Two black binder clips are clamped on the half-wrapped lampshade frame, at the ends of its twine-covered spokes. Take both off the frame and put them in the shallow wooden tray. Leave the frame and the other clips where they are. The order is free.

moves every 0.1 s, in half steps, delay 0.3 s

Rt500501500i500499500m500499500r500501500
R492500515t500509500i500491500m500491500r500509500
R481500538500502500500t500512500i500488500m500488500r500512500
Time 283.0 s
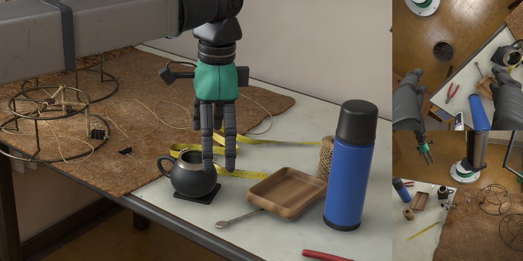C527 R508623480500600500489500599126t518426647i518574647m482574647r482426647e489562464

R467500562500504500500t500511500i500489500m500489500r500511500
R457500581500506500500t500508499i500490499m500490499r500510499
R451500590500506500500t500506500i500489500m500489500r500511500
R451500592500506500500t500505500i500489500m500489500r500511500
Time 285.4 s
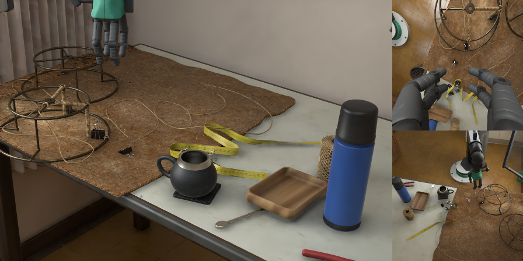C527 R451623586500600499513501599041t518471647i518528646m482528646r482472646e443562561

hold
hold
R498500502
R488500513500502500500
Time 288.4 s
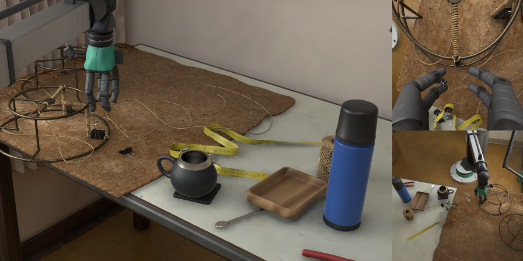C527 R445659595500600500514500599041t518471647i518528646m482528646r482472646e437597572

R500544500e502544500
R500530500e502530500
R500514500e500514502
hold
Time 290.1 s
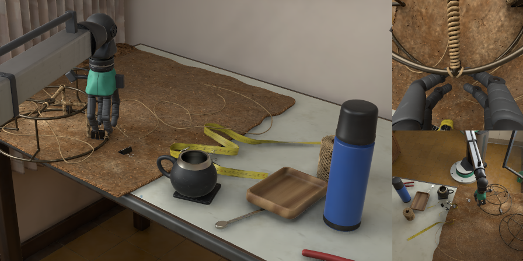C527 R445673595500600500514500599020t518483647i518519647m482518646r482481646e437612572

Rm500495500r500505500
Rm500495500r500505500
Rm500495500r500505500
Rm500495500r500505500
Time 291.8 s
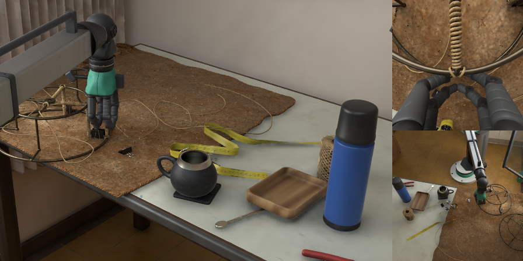C527 R445673595500600500514500599004t518493645i518513645m482505646r482494646e437612572

R500452500e502458500
R500444500e500456500
R500444500e500456500
R500442500e500456500
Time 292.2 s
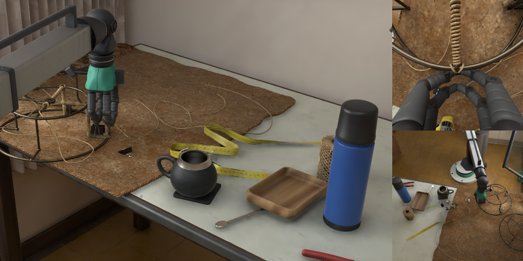C527 R445669595500600500514500599004t518492645i518513645m482505646r482494646e437608572

R500444500e500456500
R500444500e502456500
R500452500e502456500
R500466500e502466500
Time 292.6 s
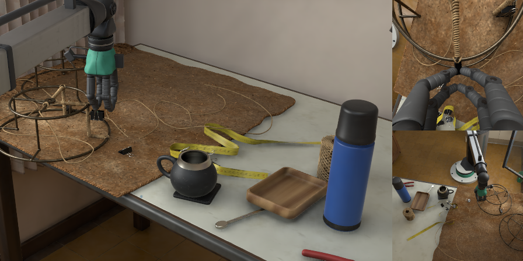C527 R445659595500600500514500599004t518492645i518513645m482505646r482494646e437597572

hold
hold
hold
hold
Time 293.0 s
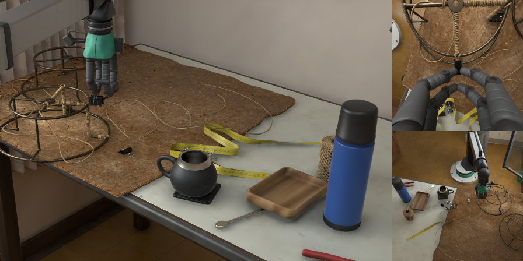C527 R445650595500600500514500599004t518492645i518513645m482505646r482494646e437588572

R522500487500496500500
R546500472500490500500
R568500459500486500500
R579500452500484500500
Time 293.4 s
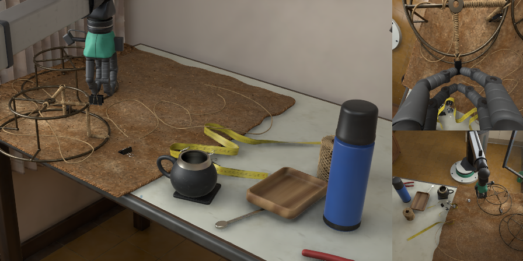C527 R445650595500600500514500599004t518492645i518513645m482505646r482494646e437588572

R586500447500482500500
R586500445500480500500
R586500447500482500500
R588500447500482500500
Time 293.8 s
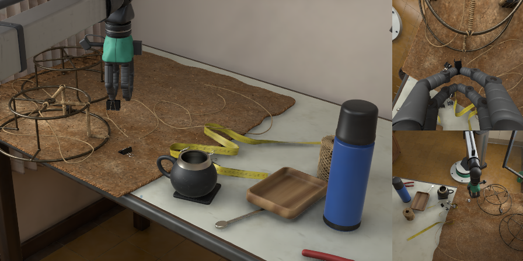C527 R459650587500600500505500600004t518492645i518513645m482505646r482494646e449588564

R586500447498482500500
R586500447498482500500
R586500447500482500500
R588500447500480498500
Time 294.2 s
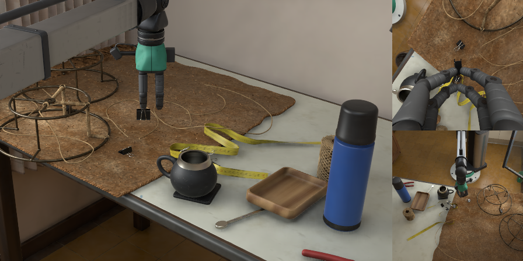C527 R478650575500600500490500600004t518492645i518513645m482505646r482494646e466588553

R586500447500480498500
R586500449500482500500
R586500447500482500500
R586500447498482500500
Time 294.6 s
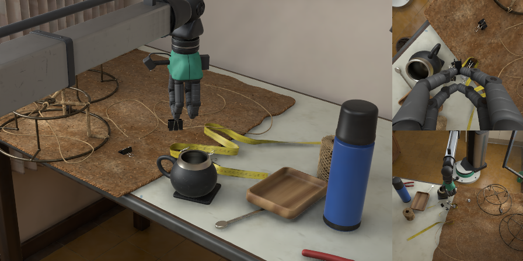C527 R497650564500600500476500597004t518492645i518513645m482505646r482494646e483588542

R586500447498482500500
R588500449500482500500
R588500447500482498500
R586500447500482498500
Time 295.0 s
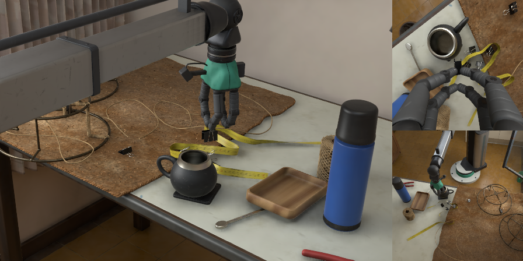C527 R516650552500600500462500593004t518492645i518513645m482505646r482494646e501588532

R586500447500482500500
R584500449500482500500
R566500461500486500500
R542500473500490500500
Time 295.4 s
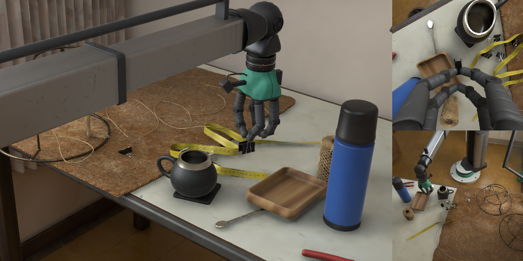C527 R535650540500600500450500586004t518492645i518513645m482505646r482494646e518588522

R522500487
hold
R500500500
hold
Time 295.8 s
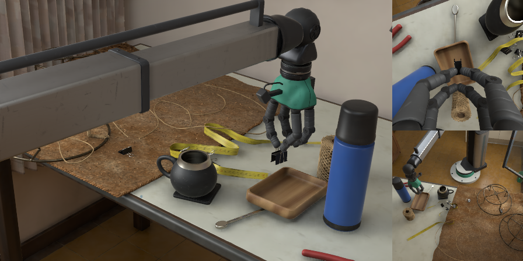C527 R550650531500600500441500580004t518492645i518513645m482505646r482494646e532588514

R500502500
R500510500e500510502
R500524500e500524502
R500538500e500536500
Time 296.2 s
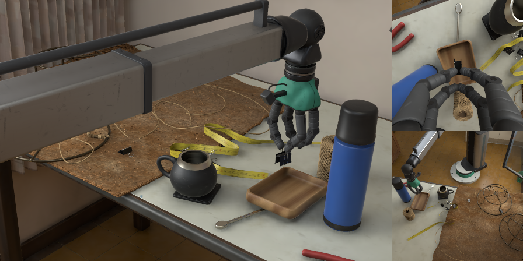C527 R551650531500600500440500580004t518492645i518513645m482505646r482494646e532588513

R500550502e500542502
R500558500e500544502
R500556500e500544500
R500556500e500544500
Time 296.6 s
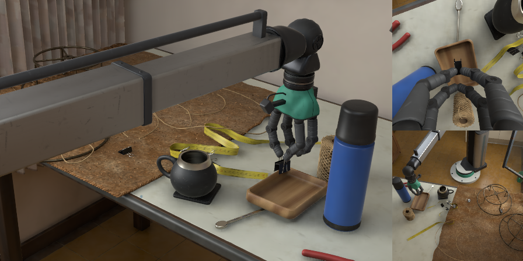C527 R551656531500600500440500580004t518492645i518513645m482505646r482494646e532593514

R500556500e500544500
R500552500e500544500
R500540500e500540500
hold
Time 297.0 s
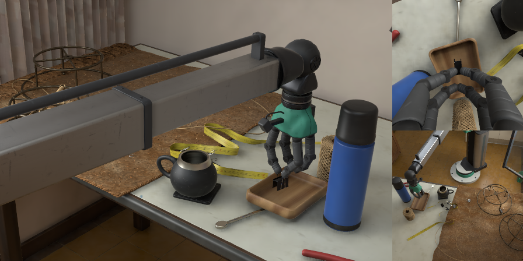C527 R551666531500600500440500580004t518492645i518513645m482505646r482494646e532603514

hold
Rt500510496i500482492m500479489r500520490
hold
hold
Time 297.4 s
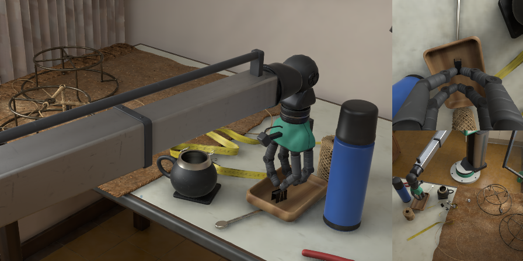C527 R551672531500600500440500580004t518493645i518513645m482505646r482494646e532611514

Rt500509496i500485493m500482491r500518491
Rt500504499i500493498m500492497r500508497
Rt500499500i500501500m500501500r500499500
Rt500498500i500502500m500502500r500498500
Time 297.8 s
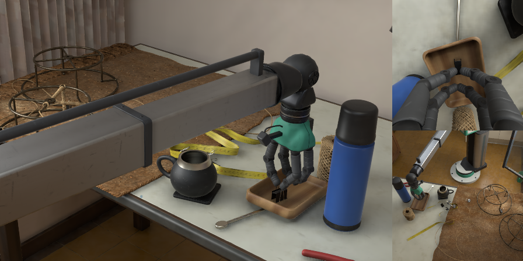C527 R551672531500600500440500580004t518492645i518512645m482504646r482494646e532611514

Rt500498499i500501499m500503499r500497499
Rt500499499i500500499m500504500r500496500
Rt500492499i500507499m500514500r500487500
Rt500481499i500518499m500522500r500479500
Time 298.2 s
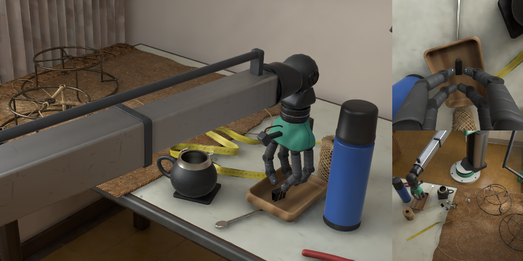C527 R551672531500600500440500580015t518487647i518519647m482507647r482492647e532611514

Rt500479499i500520499m500520500r500481500
Rt500489500i500511500
Rt500499501i500501501m500506500
Ri500494501
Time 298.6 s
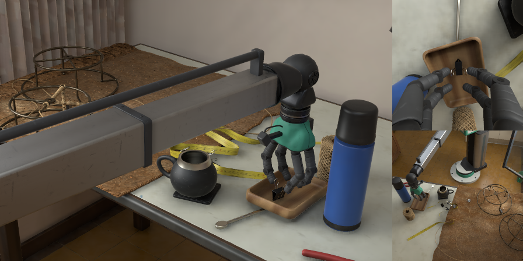C527 R551672531500600500440500580039t518474646i518529646m482522647r482477646e532611514

hold
hold
hold
hold
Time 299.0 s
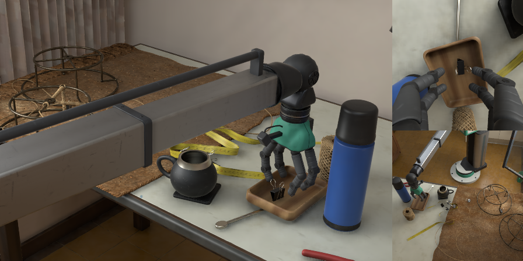C527 R551672531500600500440500580049t518469647i518533647m482531647r482469646e532611514

hold
R500490500e500490500
R500476500e500476500
R500460500e500464500
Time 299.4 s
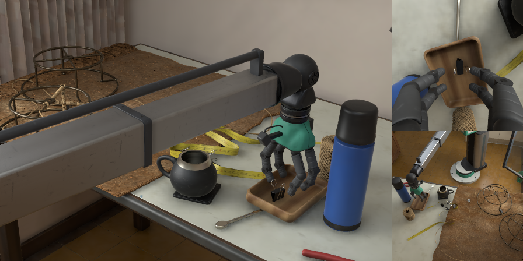C527 R551672531500600500440500580046t518469647i518531647m482531647r482469646e532611514

R500448500e500458500
R500442500e500456500
R500444500e500456500
R500444500e500456500
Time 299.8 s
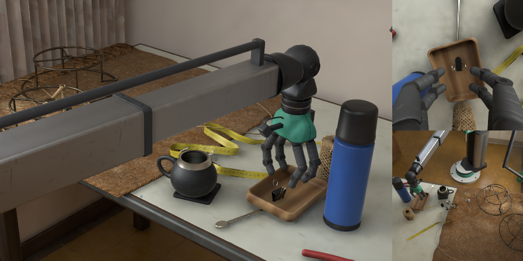C527 R551666531500600500440500580046t518469647i518531647m482531647r482469646e532606514

R500444500e500456500
R500446500e500456500
R500456500e500456500
R500472500e500472500
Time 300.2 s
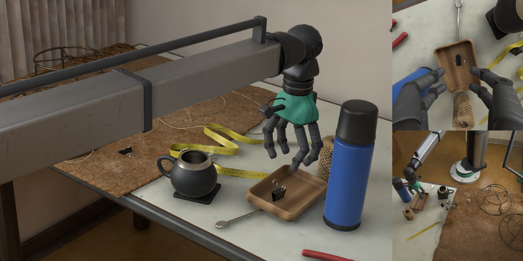C527 R551656531500600500440500580046t518469647i518531647m482531647r482469646e532596514

hold
hold
hold
hold
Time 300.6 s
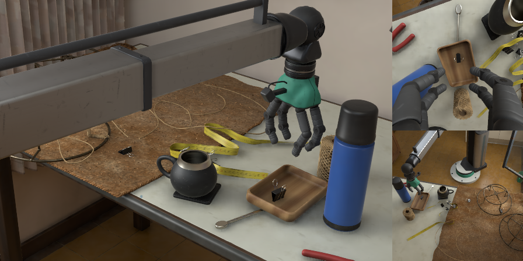C527 R551648531500600500440500580046t518469647i518531647m482531647r482469646e532587514

R477502517500496500500t500501500i500499500m500499500r500501500
R453500536500492498500t500505499i500493499m500493499r500507499
R430500553500488498500t500502500i500498500m500498500r500502500
R419500560502486498500t500505499i500493499m500493499r500507499
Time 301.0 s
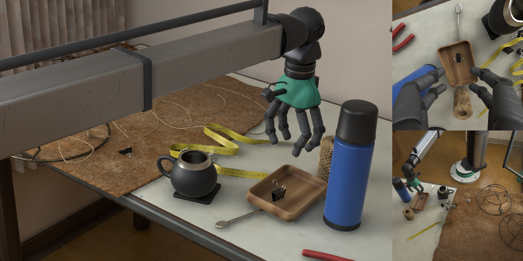C527 R550649531500600500440500580046t518469647i518531647m482531647r482469646e532587514

R412500565502486498500t500499500i500502500m500502500r500498500
R412498567502484498500
R414500567502484498500r500497501
R412500567502486498500
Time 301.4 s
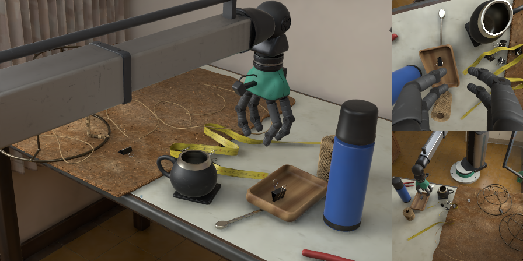C527 R534649543501600501433500574037t518473646i518526646m482526646r482474646e519587522

R412500567502486498500
R414500565502486500500
R414500565502486500500
R412500565504484499500
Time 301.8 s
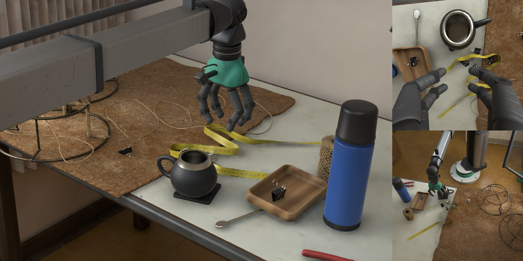C527 R515649558503600503425500566041t518471646i518529646m482529646r482471647e501587535

R412500567504484499500
R412500567502486498500
R414500567502486500500
R414500565502486500500
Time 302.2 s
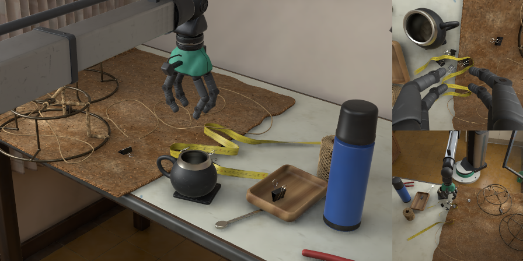C527 R496649572503600505418500557041t518471646i518529646m482529646r482471647e483587547

R414500565502486498500
R412500567502484498500
R412500565504484501500
R412500565504486501500
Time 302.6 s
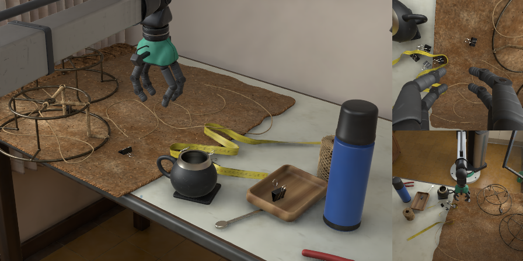C527 R477649587504600507412500548041t518471646i518529646m482529646r482471647e466587559

R412500567502486498500
R414500567502486498500
R414500567502484498500
R412500565504484501500
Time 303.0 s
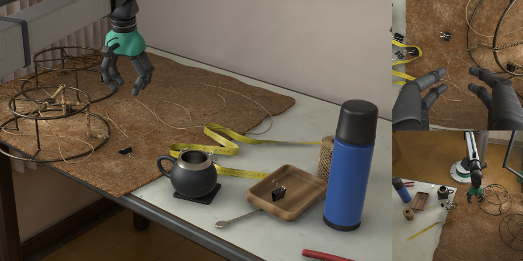C527 R457649602503600509407500537041t518471646i518529646m482529646r482471647e448587571

R412500565504486501500
R414498565502486498500
R412498567502484498500
R417500563502486500500
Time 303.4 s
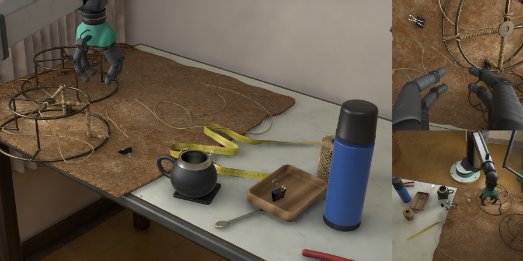C527 R438649617503599511403500526041t518471646i518529646m482529646r482471647e431587584

R434500552502490500500
R455500536502492500500
R478498515
hold
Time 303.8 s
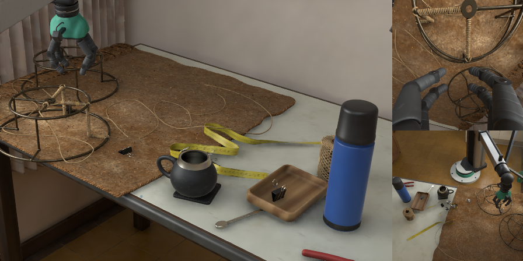C527 R420648631503599513401501516042t518471646i518529646m482529646r482471647e415587597

R500500500
hold
hold
R504500501500502500500
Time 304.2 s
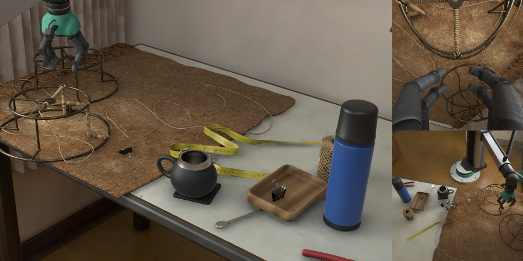C527 R415648634502599514401501513042t518471646i518529646m482529646r482471647e409587601

R506500501502504500500
hold
R502500500500502500500
hold
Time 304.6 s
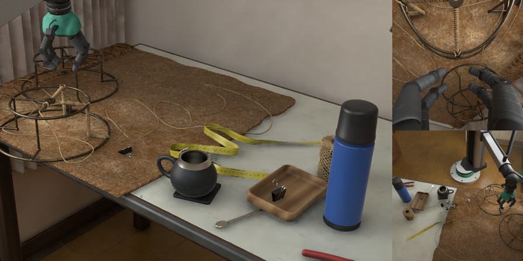C527 R416648634502599514401501514042t518471646i518529646m482529646r482471647e410587601

hold
R500502498
R500510500e500510500
R500522500e500522500
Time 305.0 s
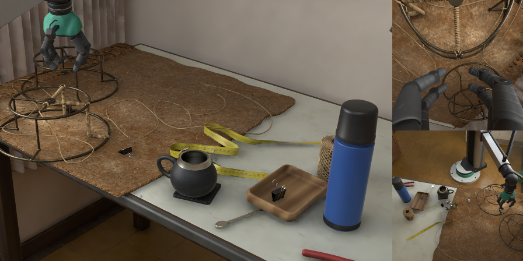C527 R416648634503599514401500516042t518471646i518529646m482529646r482471647e410587601

R500538500e500534502
R500550500e500542502
R500558500e499544504
R500558500e499544504
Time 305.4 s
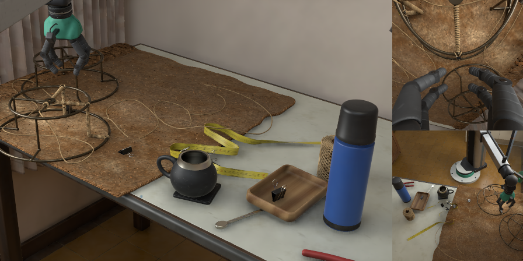C527 R416651634503599514401500516042t518471646i518529646m482529646r482471647e410590601

R500556500e500544502
R500556500e500544500
R500556500e500544500
R500550500e500544498
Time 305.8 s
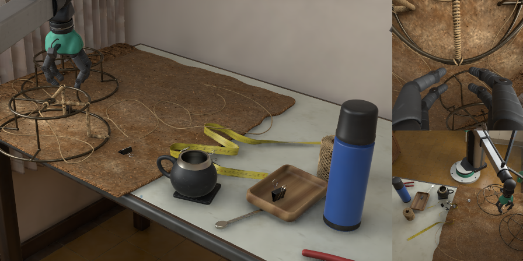C527 R416662634503599513401500516042t518471646i518529646m482529646r482471647e410599601

R500536500e499536496
hold
hold
hold
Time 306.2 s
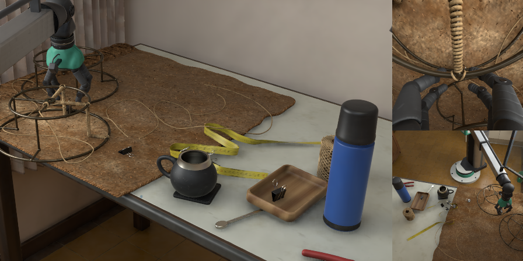C527 R416672634503599514401500516042t518471646i518529646m482529646r482471647e410609601

hold
Rt500501501i500499501m500499501r500502500
Rt500504501i500496501m500496501r500505500
Rt500505500r500505500
Rt500506500i500494500m500495500r500505500
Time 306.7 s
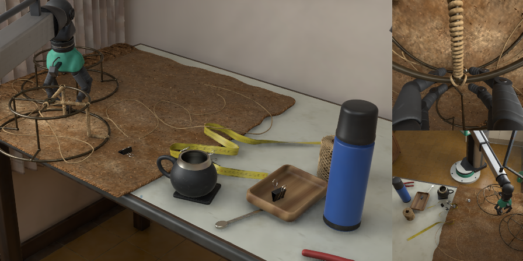C527 R416672634503599514401500516042t518471646i518529646m482529646r482471647e410612601

Rt500506500i500494500m500494500r500505500
Rt500505500i500494500m500494500r500505500
Rt500506500i500494500m500494500r500505500
Rt500506500i500494500m500494500r500505500
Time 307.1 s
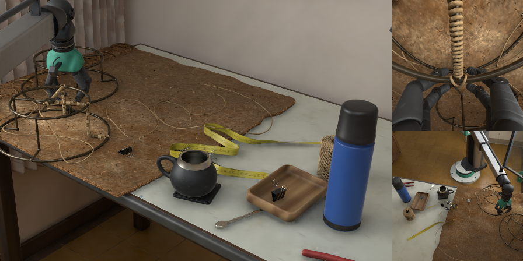C527 R416672634503599514401500516031t518477647i518524647m482524647r482477647e410612601

Rt500506500i500499500m500494500r500505500
Rt500506500m500494500r500505500
Rt500506500i500502499m500494500r500505500
Rt500506500m500494500r500505500
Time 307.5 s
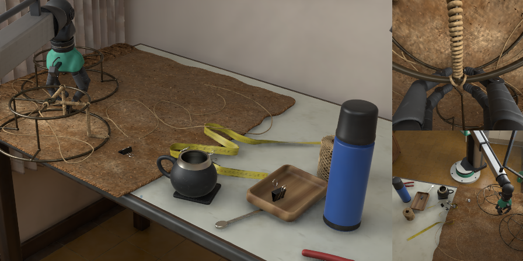C527 R416672634503599514401500516018t518484647i518519647m482517647r482482647e410612601

Rt500500499m500494500r500505500
Rm500494500r500505500
Rm500494500r500506500
Rr500506500
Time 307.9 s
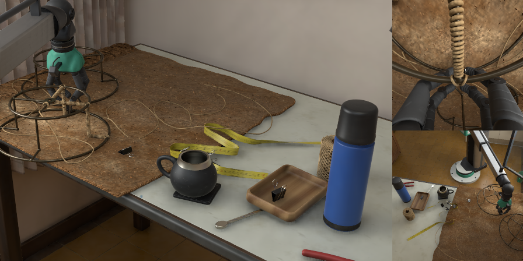C527 R417672634503599514401500516014t518490647i518521647m482511647r482488647e410612601

Rt500507498i500490497m500490495r500510496
Rt500517492i500475489m500476485r500523486
Rt500525485i500463480m500464473r500534474
Rt500524485i500466480m500464473r500535474
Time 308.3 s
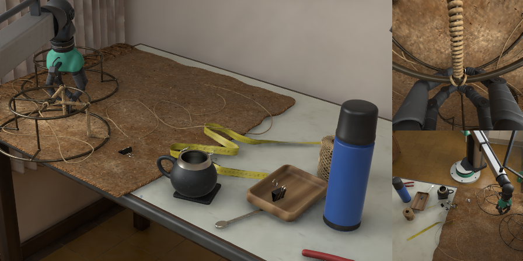C527 R416672634503599514401500516016t518488646i518521647m482506648r482493648e410612601

Rt500521488i500468482m500464473r500535475
Rt500519489
hold
Ri500467481
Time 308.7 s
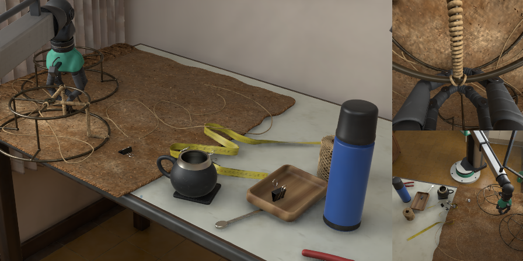C527 R416672634503599514401500516002t518496643i518514644m482504646r482495645e410612601

R500494500
R500482500e500482500
R500468500e500468500
R500454500e500460498
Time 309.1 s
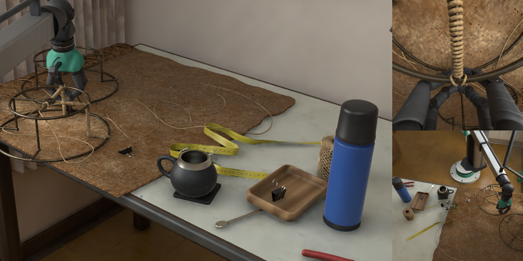C527 R416672634503599514401500516002t518496643i518514645m482504646r482495645e410612601

R500444500e499456496
R500444500e499456496
R500444500e500456498
R500442500e500456498
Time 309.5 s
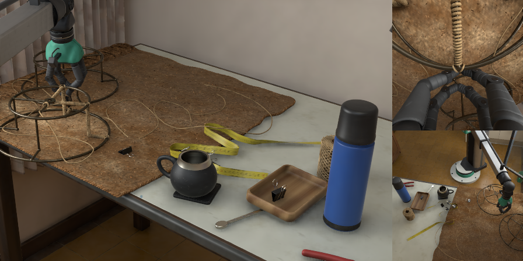C527 R416665634503599514401500516002t518496643i518514645m482504646r482495645e410605601

R500444500e500456500
R500444500e500456500
R500446500e500456500
R500454500e499456504
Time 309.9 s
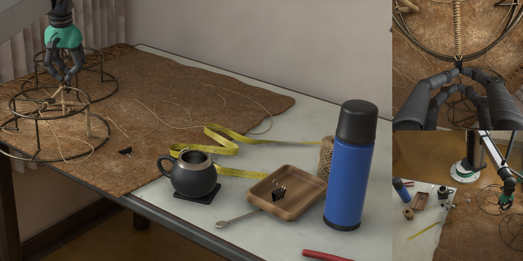C527 R416655634503599515401500516002t518496643i518514645m482504646r482495645e410595600

R500470500e499470504
hold
hold
hold
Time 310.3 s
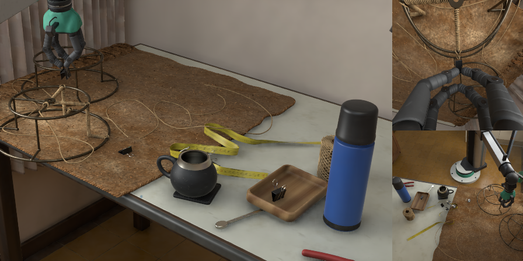C527 R417645634503599514401500516002t518496643i518514645m482504646r482495645e410585601

hold
R522500485
R549502468498502500500t500518490i500466480
R573500455
